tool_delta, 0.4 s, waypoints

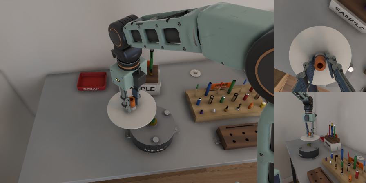R -30 549 422, 0 100 0, 67 0 74, 31. Base. Camera 695, -1 76 65, 100 2 0

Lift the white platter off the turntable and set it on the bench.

R584474523501501500490
